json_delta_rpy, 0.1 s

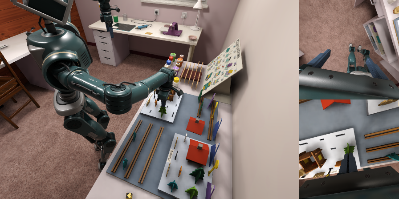R 468 -359 987, 0 0 -100, -71 -70 0, 2. L 338 244 1201, 0 0 -100, 0 -100 0, 110. Base. Camera 161 -849 1601, 29 64 -71, 91 -40 0

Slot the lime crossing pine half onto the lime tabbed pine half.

{"right": {"position": {"x": -0.3, "y": 0.4, "z": -4.8}, "grip": 0.00}}
